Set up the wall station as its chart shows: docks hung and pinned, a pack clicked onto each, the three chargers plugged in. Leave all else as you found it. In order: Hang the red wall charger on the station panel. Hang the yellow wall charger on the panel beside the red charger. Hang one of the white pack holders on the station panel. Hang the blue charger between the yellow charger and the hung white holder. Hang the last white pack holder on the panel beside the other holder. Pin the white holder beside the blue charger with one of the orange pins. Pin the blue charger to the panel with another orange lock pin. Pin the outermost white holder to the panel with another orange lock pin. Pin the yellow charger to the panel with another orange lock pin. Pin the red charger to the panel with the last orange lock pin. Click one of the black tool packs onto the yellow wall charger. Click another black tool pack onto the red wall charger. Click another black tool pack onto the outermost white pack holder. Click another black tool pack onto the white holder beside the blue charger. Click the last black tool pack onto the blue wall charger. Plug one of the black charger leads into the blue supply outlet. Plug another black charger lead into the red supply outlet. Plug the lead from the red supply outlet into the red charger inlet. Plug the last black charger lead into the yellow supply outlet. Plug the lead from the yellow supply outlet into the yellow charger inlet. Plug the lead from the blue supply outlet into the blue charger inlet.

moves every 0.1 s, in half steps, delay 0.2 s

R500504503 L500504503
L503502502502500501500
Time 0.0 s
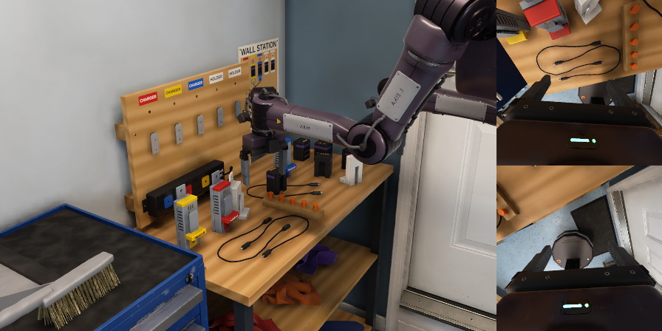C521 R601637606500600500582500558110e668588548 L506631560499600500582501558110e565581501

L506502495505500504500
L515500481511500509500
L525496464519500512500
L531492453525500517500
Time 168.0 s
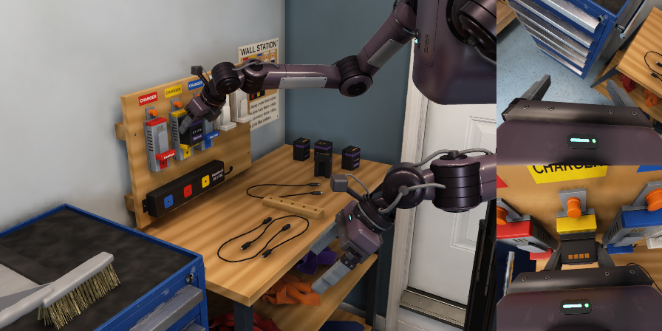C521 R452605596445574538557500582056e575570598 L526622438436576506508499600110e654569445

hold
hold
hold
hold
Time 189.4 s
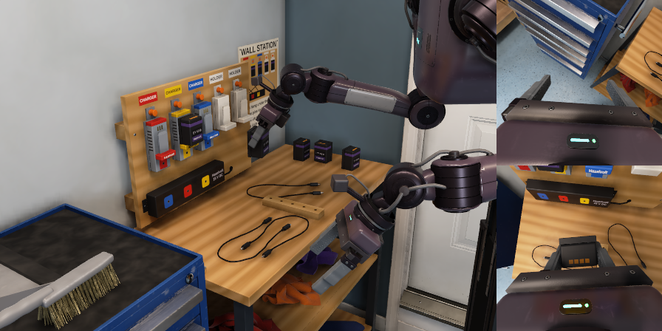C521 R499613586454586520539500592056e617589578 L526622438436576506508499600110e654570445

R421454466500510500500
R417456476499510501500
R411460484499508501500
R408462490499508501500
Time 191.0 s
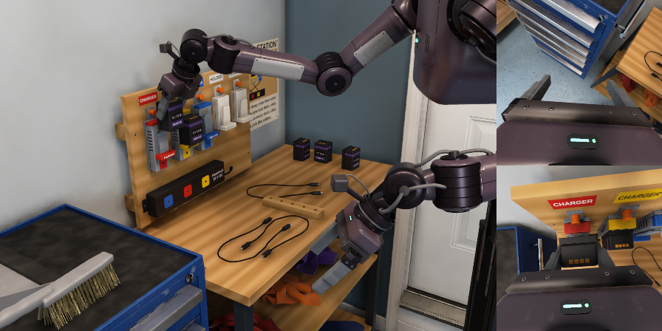C521 R442588573458586528557500582056e557563576 L526622438436576506508499600110e654569445

R494504508
R489506511
R487512513
R491516511
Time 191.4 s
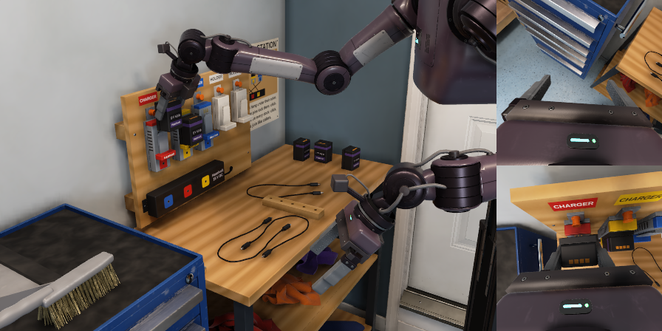C521 R441589574459587528557500582056e555562576 L526622438436576506508499600110e654569445

R500522506
R504530501
R503536500
R504548501
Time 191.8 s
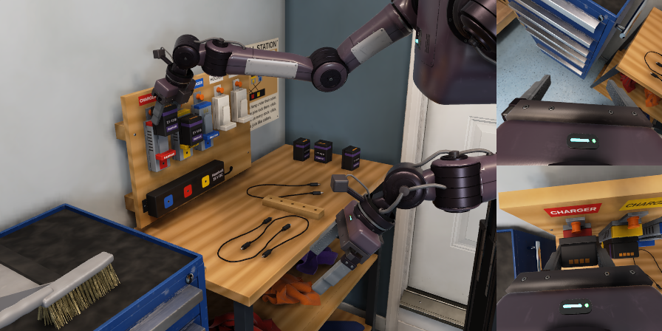C521 R438593576460587528557499582056e554560575 L526622438436576506508499600110e654569445

R503552500
R501546499499500504500
R500526497
R501522499
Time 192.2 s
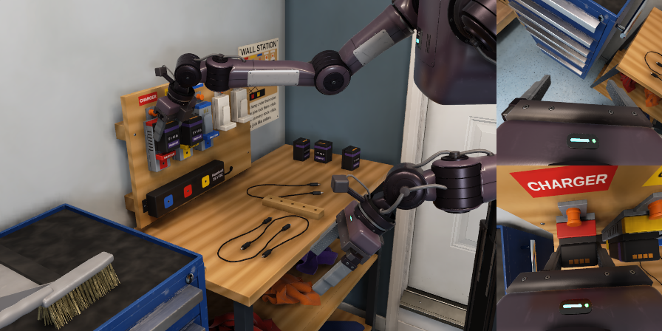C521 R438606576460587528557500582056e555562573 L526623438436576506508499600110e654569445

hold
hold
R503524500
hold
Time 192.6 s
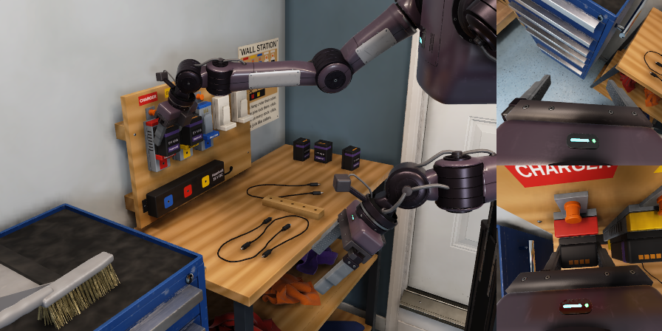C521 R438607576459587528557500582056e554561573 L527622438435576506508499600110e654570445

R503520500
hold
R504506499
R507496499
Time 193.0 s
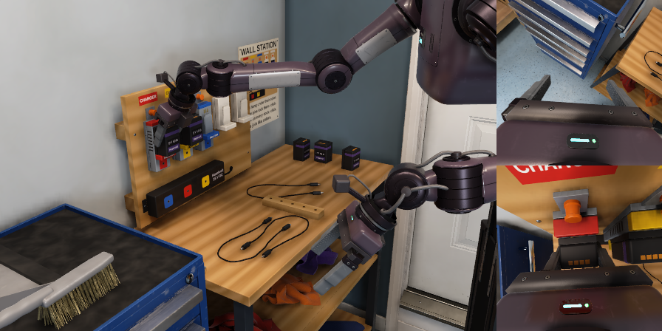C521 R438608576458586528557500582056e554561573 L526622438435576506508499600110e653570445

R508488500499500499500
R510480499
R510478499
hold
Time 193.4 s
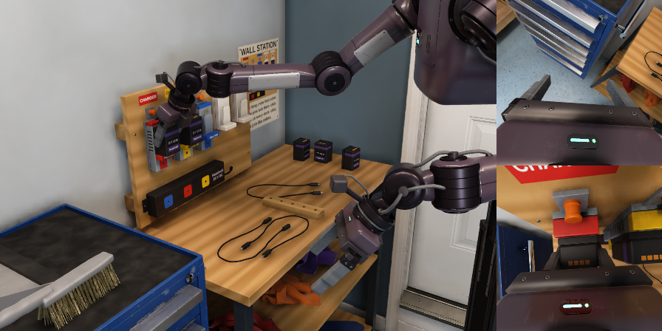C521 R438608576459587529557500582056e555562573 L526623438436576506508499600110e654570445

hold
hold
R506476494500502503518
hold
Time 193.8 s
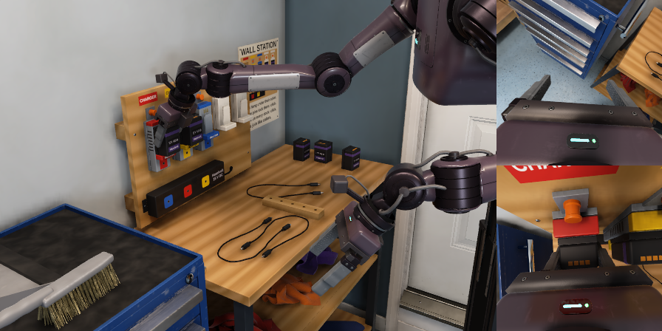C521 R438608576459587528556500583056e556563574 L526623437436576506508499600110e654569446

hold
hold
hold
R492464486
hold
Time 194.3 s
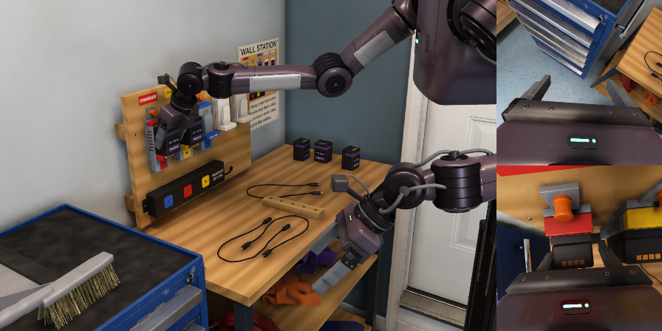C521 R440610577461588528557499582075e556563574 L526622438436576506508499600110e654569446

R499478487
hold
hold
hold
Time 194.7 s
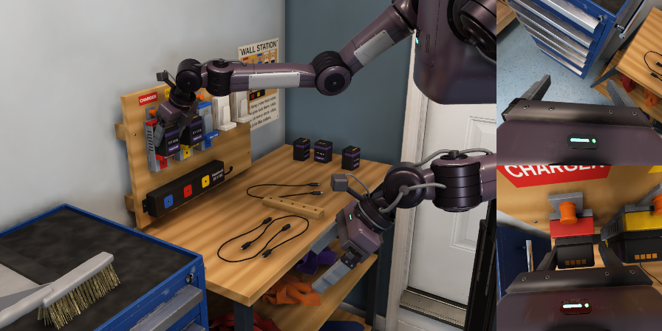C521 R439607577461587529558499582074e555562574 L526622438436576506508499600110e654569445

hold
hold
R499482493
R497478492497498506500
R499474490
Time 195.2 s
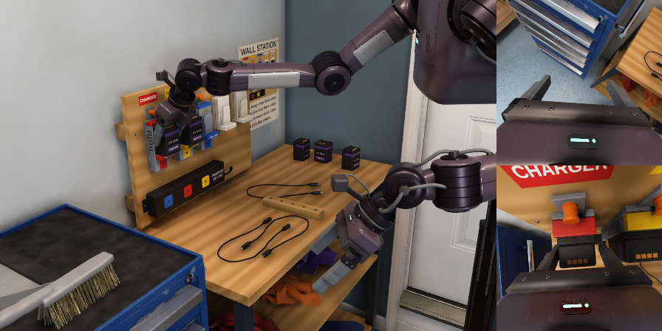C521 R439607576460587529557499582074e555562574 L526622438436576506508499600110e654569445

R499476490
R499480493
hold
hold
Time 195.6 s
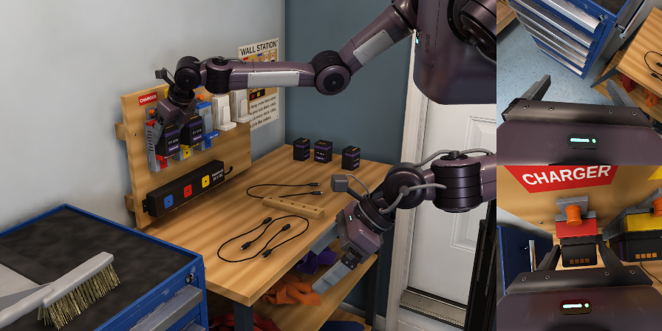C521 R438605576460587528557499582074e555562573 L526622438436576506508499600110e654569445

R501482496
R507474493
R514464489500498503500
R525448486
R531436483
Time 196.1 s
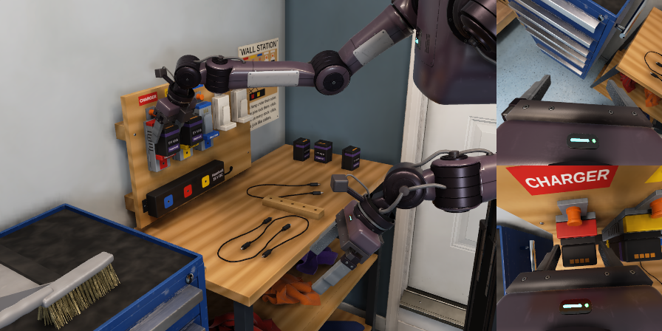C521 R438604576460587528557500582074e555562574 L526622438436576506508499600110e654569445

R521454487497500503500e475472491
R510482496e467462493
Re465460490
Re465460490
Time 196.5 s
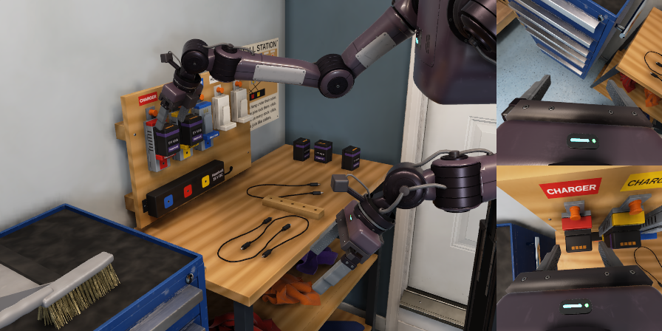C521 R443594573459586529557500582074e558564576 L526622438436576506508499600110e654569445

Re463458491
R507502499e462454490
R518488504497498500504e469462491
R537458520500498500500
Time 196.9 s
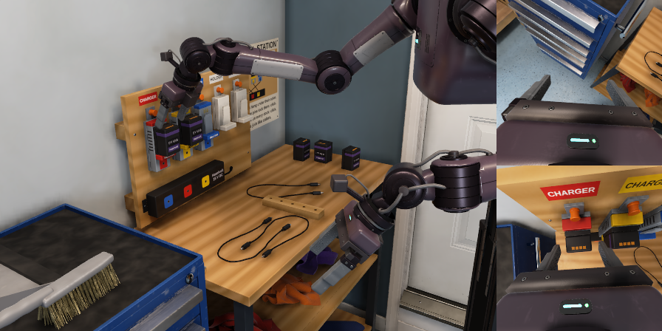C521 R443593573459586529557500582074e557562580 L526622438436576506508499600110e654570445

R555442535
R568450548500500503500
R573470557500500503500
R578488564500500503500
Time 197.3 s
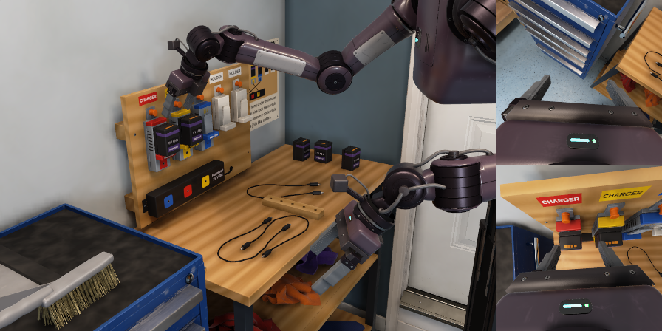C521 R449585578458586529557500582078e560565582 L526622438436576506508499600110e654569445

R580498564500500503500
R582502565501498501500
R583502567503498503500
R583500567501500504500
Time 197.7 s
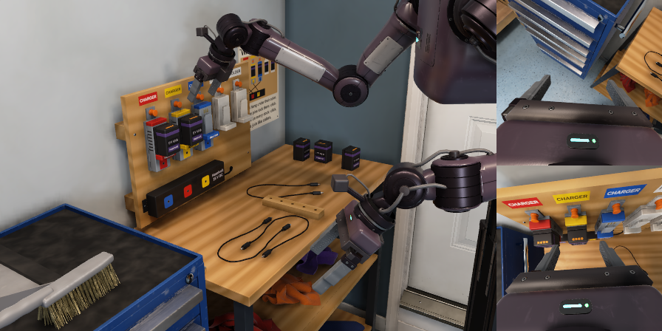C521 R465580592455584531558501582078e572575584 L526622438436576506508499600110e654569445

R583500567501500504500
R582500568
R582500568501500501500e520512486
R580498569501500504500e517510483
